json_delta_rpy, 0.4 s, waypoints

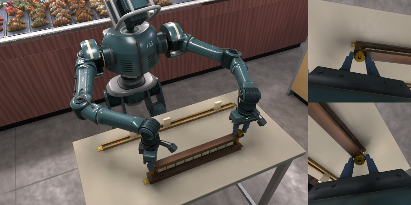R 582 -120 969, 0 0 -100, 89 -46 0, 36. L 579 299 970, 0 0 -100, -9 -100 0, 36. Base. Camera 1137 -306 1834, -69 26 -67, 37 93 -3

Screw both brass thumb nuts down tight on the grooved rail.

{"right": {"position": {"x": -0.1, "y": 0.0, "z": 0.0}, "rotation": {"roll": 0.0, "pitch": 0.0, "yaw": 48.7}}, "left": {"position": {"x": 0.0, "y": 0.0, "z": -0.1}, "rotation": {"roll": 0.0, "pitch": 0.0, "yaw": 48.2}}, "base": {"forward": -0.1, "left": 0.1, "turn_left": 0.0}}
